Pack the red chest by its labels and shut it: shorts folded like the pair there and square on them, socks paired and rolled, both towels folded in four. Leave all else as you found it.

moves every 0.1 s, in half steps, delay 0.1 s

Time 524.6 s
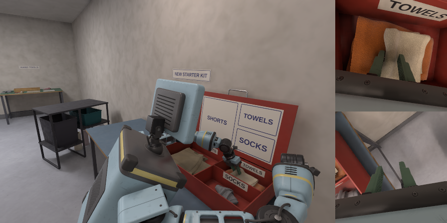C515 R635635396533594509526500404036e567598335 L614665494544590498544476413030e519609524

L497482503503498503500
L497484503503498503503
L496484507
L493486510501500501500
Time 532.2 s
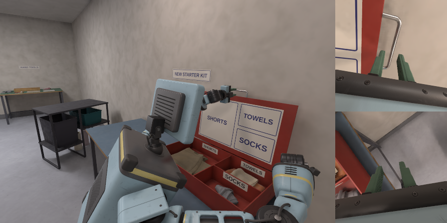C515 R635635396533594509526500404036e567598335 L614536539581494558495400497028e504576529

L530494509497500503500
L529494510497500503500
L524496509
L520498511
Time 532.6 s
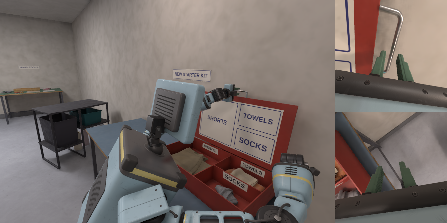C515 R635635396533594509526500404036e567598335 L620535541581497559497400498025e509574522

L519498512
L519498512
L519498509
L516498509
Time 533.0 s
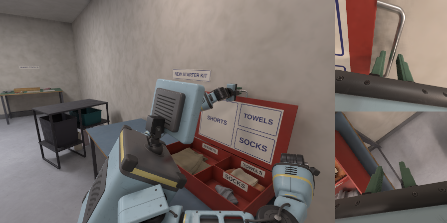C515 R635635396533594509526500404036e567598335 L625534543581497559497400498025e513574518

L510498507
hold
hold
hold
L500500500500500500475
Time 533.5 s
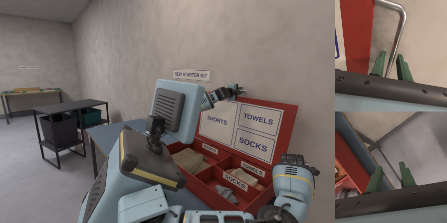C515 R635635396533594509526500404036e567598335 L626534545581497559497400498025e515574515

hold
hold
hold
hold
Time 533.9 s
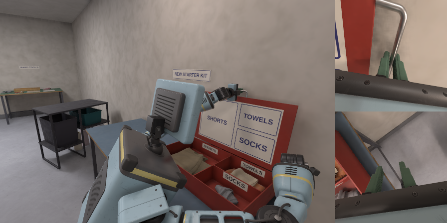C515 R635635396533594509526500404036e567598335 L626535545581497559498400498010e515574515

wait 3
L499496499
hold
hold
L493494496
L484494491499500501500
L474494484496502504500
L468494479495502506500
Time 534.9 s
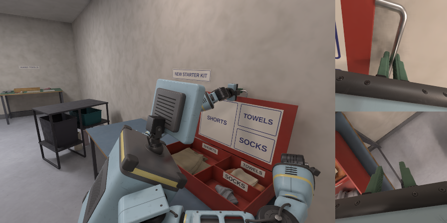C515 R635635396533594509526500404036e567598335 L625534544581498559498400498010e514574516

L462496476493502507500
L459496473493502507500e471486522
L458498472493504507500
L458500472492504509500
